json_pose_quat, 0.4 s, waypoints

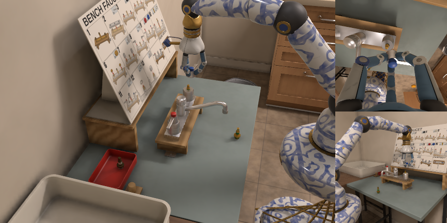R 575 -164 194, 0 1 -100, -46 -89 -1, 18, tips 0 -16 146, 16 10 146, -14 8 145. Base. Camera 463 954 871, 14 -78 -61, -99 -17 -2
{"arm": {"position": [0.575, -0.164, 0.194], "rotation": [0.006, -0.971, 0.239, 0.003], "gripper": 0.018, "thumb": [0.000, -0.016, 0.146], "index": [0.016, 0.010, 0.146], "middle": [-0.014, 0.008, 0.145]}, "base": [0.000, 0.000, 0.000]}

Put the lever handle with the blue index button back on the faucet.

{"arm": {"position": [0.583, -0.150, 0.184], "rotation": [0.007, -0.983, 0.186, 0.000], "gripper": 0.004, "thumb": [0.000, -0.003, 0.139], "index": [0.000, -0.001, 0.136], "middle": [0.001, 0.000, 0.137]}}
